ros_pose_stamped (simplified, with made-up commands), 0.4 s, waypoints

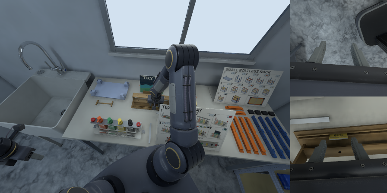R 446 -304 68, 14 -9 -99, 52 86 -1, 55. L 347 402 212, 0 0 -100, -50 -86 0, 55. Base. Head -25 52. Camera 40 -31 799, 56 -26 -79, -42 -91 0
right_pose: {position: {x: 0.4460, y: -0.3041, z: 0.0681}, orientation: {x: 0.266, y: 0.960, z: -0.026, w: 0.082}}
right_gripper: {position: 0.0551}
left_pose: {position: {x: 0.3472, y: 0.4018, z: 0.2122}, orientation: {x: 0.965, y: -0.261, z: -0.002, w: 0.001}}
left_gripper: {position: 0.0551}
base: {forward: 0.0000, left: 0.0000, turn_left: 0.000}
head: {pan: -0.435, tilt: 0.909}

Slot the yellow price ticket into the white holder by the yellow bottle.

right_pose: {position: {x: 0.4504, y: -0.3078, z: 0.0373}, orientation: {x: 0.267, y: 0.960, z: -0.022, w: 0.086}}
left_pose: {position: {x: 0.3477, y: 0.4016, z: 0.2122}, orientation: {x: 0.965, y: -0.261, z: -0.002, w: 0.001}}
base: {forward: 0.0001, left: 0.0001, turn_left: 0.000}
head: {pan: -0.433, tilt: 0.909}
